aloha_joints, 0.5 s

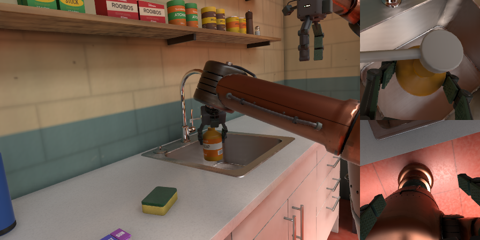R joints 150 74 -91 98 -41 111 -119, 365 -165 1260, 0 0 -100, 0 -100 0, 138. L joints 116 24 -93 73 97 -46 28, 775 -193 958, 38 -42 -82, -74 -67 0, 82. Torso joints 264. Camera 140 706 1252, 66 -73 -18, -75 -66 -8
[2.021, 0.425, -1.620, 1.276, 1.687, -0.811, 0.496, 0.60, 2.625, 1.295, -1.593, 1.710, -0.714, 1.935, -2.076, 1.00, 0.264]

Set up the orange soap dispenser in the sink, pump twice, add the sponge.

[1.904, 0.243, -1.701, 1.158, 1.546, -0.686, 0.595, 0.51, 2.623, 1.296, -1.594, 1.718, -0.715, 1.929, -2.074, 1.00, 0.267]
